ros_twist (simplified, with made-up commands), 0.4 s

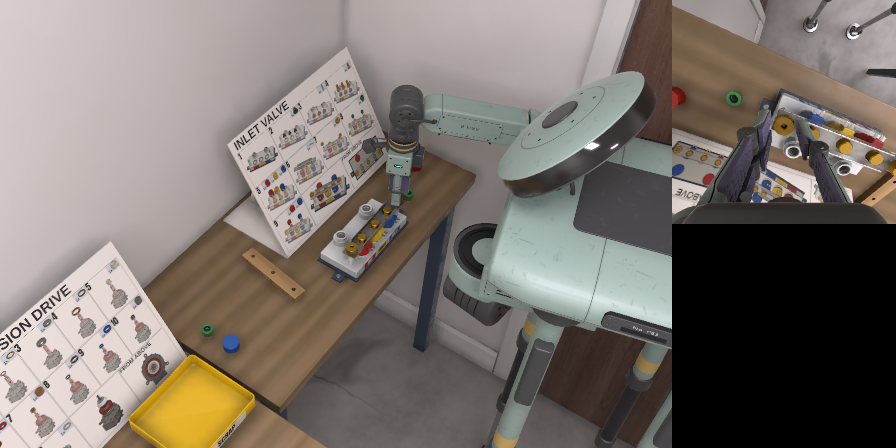R 471 -275 863, 0 0 -100, -14 99 0, 30. Base. Camera 175 968 2178, 22 -63 -75, -94 -35 2

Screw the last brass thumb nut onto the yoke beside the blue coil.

twist: {linear: {x: -0.002, y: 0.000, z: 0.000}, angular: {x: -0.01, y: 0.00, z: 2.00}}
gripper: {position: 0.030}
cmd_vel: {linear: {x: 0.000, y: 0.000}, angular: {z: 0.000}}
